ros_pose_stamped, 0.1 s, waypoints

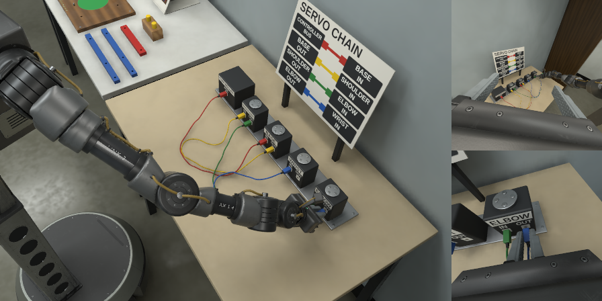R 534 -765 60, 73 -21 -65, -28 -96 0, 13. L 399 39 653, 41 -87 -29, -91 -41 -6, 110. Camera -144 -1010 1199, 46 42 -78, 68 -73 0
right_pose: {position: {x: 0.5336, y: -0.7652, z: 0.0597}, orientation: {x: 0.898, y: -0.129, z: 0.416, w: 0.059}}
right_gripper: {position: 0.0129}
left_pose: {position: {x: 0.3986, y: 0.0392, z: 0.6533}, orientation: {x: 0.665, y: -0.449, z: 0.513, w: 0.304}}
left_gripper: {position: 0.1100}

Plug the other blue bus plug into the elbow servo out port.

right_pose: {position: {x: 0.5476, y: -0.7694, z: 0.0597}, orientation: {x: 0.896, y: -0.135, z: 0.418, w: 0.066}}
right_gripper: {position: 0.0000}
left_pose: {position: {x: 0.4007, y: 0.0384, z: 0.6530}, orientation: {x: 0.666, y: -0.449, z: 0.512, w: 0.305}}
